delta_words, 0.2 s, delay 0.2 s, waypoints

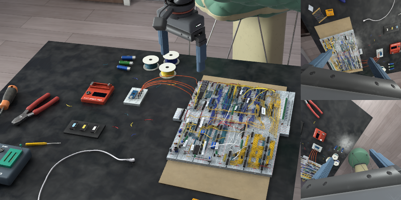R -274 591 1560, 0 100 0, -45 0 89, 110. L 27 633 1030, 0 100 0, -68 0 73, 110. Camera 919, -5 59 81, 100 8 0

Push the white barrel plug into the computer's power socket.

R right 0 tipaway 0 L left 34 down 47 near 15 ccw 27 close 4
